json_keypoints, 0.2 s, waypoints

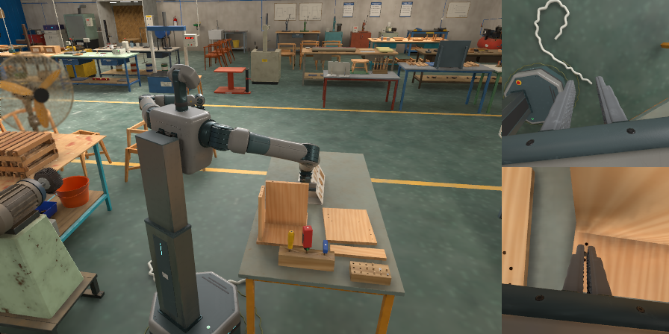R 525 -442 93, -30 -17 -94, -48 88 0, 6. L 562 417 354, 0 0 -100, 100 -1 0, 36. Base. Camera -1016 -1285 1220, 70 56 -44, 62 -78 -1
{"right": {"points": [561.9, -422.4, 205.5, 531.5, -453.8, 93.0, 519.2, -431.1, 93.0]}, "left": {"points": [562.2, 417.4, 474.2, 590.2, 416.7, 354.2, 534.3, 417.3, 354.2]}, "base": [0.0, 0.0, 0.000]}

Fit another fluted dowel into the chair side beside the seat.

{"right": {"points": [543.8, -427.9, 173.9, 512.6, -456.6, 61.2, 503.0, -438.9, 61.1]}, "left": {"points": [562.0, 417.2, 474.2, 590.0, 416.6, 354.2, 534.1, 417.1, 354.2]}}
